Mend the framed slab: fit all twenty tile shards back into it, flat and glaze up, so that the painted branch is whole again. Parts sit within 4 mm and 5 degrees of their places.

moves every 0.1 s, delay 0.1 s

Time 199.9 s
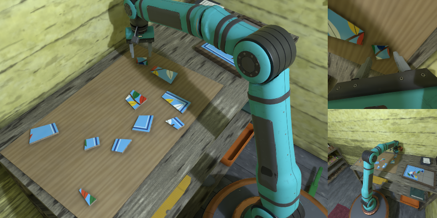C550 R476707499500600500401500489061

R500514499
R500510499
R501505499
hold
hold
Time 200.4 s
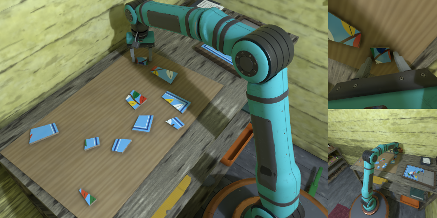C550 R476712499500600500400500490061

hold
R500499499500500500480
hold
hold
hold
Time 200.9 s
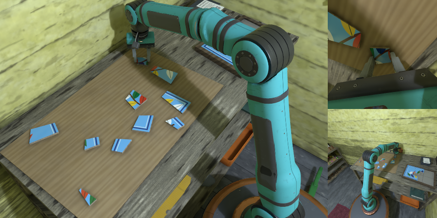C550 R476712499500600500400500490045

R500498499
R500494499500500501495
R500490499
R501486499
R501484499500500500500
R501487500
hold
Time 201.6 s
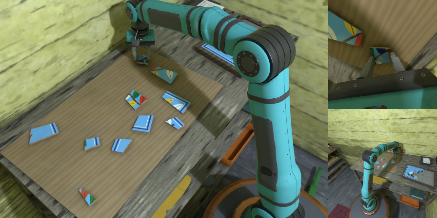C550 R476709499500600500400500490045

hold
hold
R501495499500501500500
R504491500500502500500
R512485503500507500500
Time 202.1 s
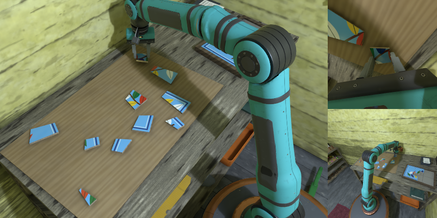C550 R476707499500600500400500491045

R523482507500513500500
R536480511500521500500
R547481515500527500500
R557483518500533500500
R564486520500537499500
